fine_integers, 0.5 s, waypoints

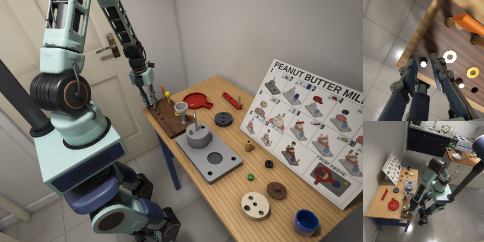R 345 240 44, 0 0 -100, 64 -77 0, 26. Base. Camera 50 -575 640, 36 65 -67, 79 -59 -16
34481,23985,4434,29498,10708,39,2608,0,0,0

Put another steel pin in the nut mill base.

34442,23923,4449,29486,10817,-22,813,5,0,0
